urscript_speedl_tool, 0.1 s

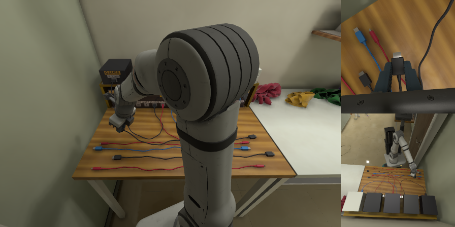R -230 480 451, -34 93 17, 44 0 90, 20. Base. Head -21 41. Camera 1359, 0 66 76, 100 0 0

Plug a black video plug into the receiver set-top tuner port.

speedl(in_tool([-0.052, 0.018, -0.047, -0.27, 0.00, 0.67]), a=5)
rq_move(255)
set_base([0.000, 0.000, 0.00])
set_head([0.00, 0.00])
